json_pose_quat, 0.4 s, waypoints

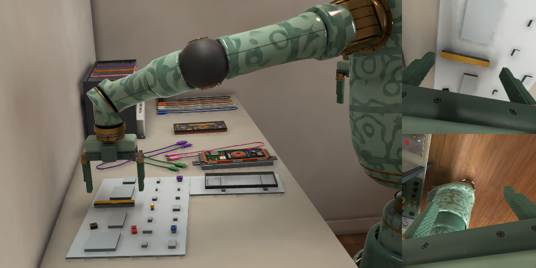R 379 -254 890, -1 0 -100, 0 -100 0, 110. L 450 591 817, 1 -1 -100, -65 -76 0, 110. Base. Camera -504 1121 1285, 73 -61 -31, -65 -76 -3
{"right": {"position": [0.379, -0.254, 0.890], "rotation": [0.001, 1.000, 0.000, -0.006], "gripper": 0.110}, "left": {"position": [0.450, 0.591, 0.817], "rotation": [0.001, 0.939, -0.345, 0.004], "gripper": 0.110}, "base": [0.000, 0.000, 0.000]}

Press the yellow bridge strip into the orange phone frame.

{"right": {"position": [0.379, -0.255, 0.890]}, "left": {"position": [0.450, 0.597, 0.807], "rotation": [-0.002, 0.938, -0.346, 0.004]}}
